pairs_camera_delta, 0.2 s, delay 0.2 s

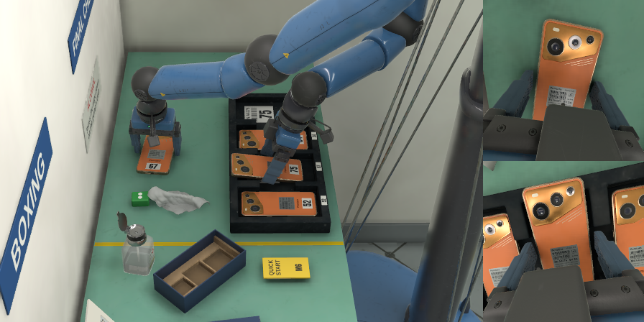R 63 7 1746, -36 72 60, -2 -64 76, 88. L -202 -33 1829, 0 60 80, 100 6 -5, 87. Base. Camera 1965, 2 -77 -64

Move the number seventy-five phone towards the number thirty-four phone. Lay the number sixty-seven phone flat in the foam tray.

R: position x=+1 y=-1 z=+0 rotation rx=+0.0 ry=-0.1 rz=+0.1 grip=-20 | L: position x=+0 y=+1 z=+0 rotation rx=-0.2 ry=+0.0 rz=+0.0 grip=-19 | base forward=+0 left=+0 turn_left=+0.0
